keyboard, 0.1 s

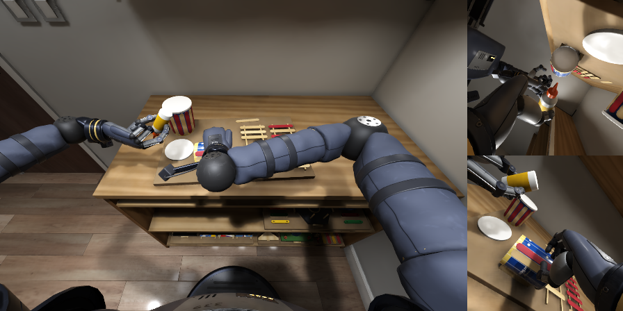R -55 394 353, 3 91 42, -15 -41 90, 11, tips 17 29 106, 17 66 108, 7 43 74, -10 40 64, -22 39 58. L -216 329 399, 77 -15 62, -63 -38 68, 29, tips 15 -24 125, 24 -67 125, 6 -69 126, -10 -43 55, -22 -42 50. Base. Head 1 50. Camera 522, 0 77 64, 100 0 0

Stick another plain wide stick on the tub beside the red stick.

R> d22 r1 w4 k3 x3 thumb 0 -1 1 index 0 0 1 ring 0 0 1 L> x15
